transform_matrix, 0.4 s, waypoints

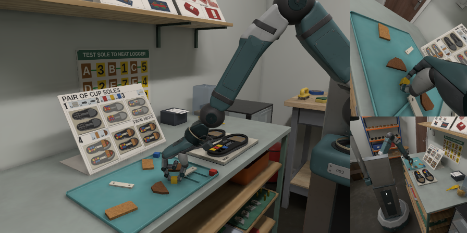R 321 -446 24, -3 -2 -100, 52 -85 0, 6, tips 15 32 124, 16 63 125, 6 43 71. Base. Camera 889 52 422, -73 -64 -25, -66 75 0
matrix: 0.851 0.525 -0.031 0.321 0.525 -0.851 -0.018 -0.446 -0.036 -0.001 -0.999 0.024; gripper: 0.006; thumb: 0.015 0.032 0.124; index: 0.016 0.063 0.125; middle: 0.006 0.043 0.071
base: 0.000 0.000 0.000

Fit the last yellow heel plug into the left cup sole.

matrix: 0.860 0.510 -0.031 0.311 0.510 -0.860 -0.018 -0.451 -0.036 -0.001 -0.999 0.058; gripper: 0.000; thumb: 0.016 0.043 0.121; index: 0.017 0.053 0.122; middle: 0.006 0.044 0.066
